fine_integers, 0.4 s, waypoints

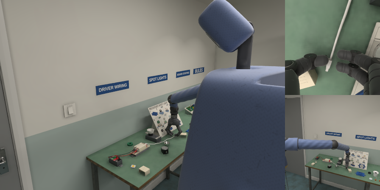R 915 -641 817, 1 0 -100, 95 31 1, 16, tips 0 -20 158, 15 19 160, -15 19 160. Base. Camera -215 597 1584, 77 -60 -22, -62 -79 -2
91522,-64094,81738,18452,25356,101,1621,0,-2006,15837,1517,1864,16019,-1517,1866,16002,0,0,0

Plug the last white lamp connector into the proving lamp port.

91071,-63912,80123,19005,24958,107,1664,0,-1936,15810,1517,1864,16036,-1517,1890,16016,-5,0,1
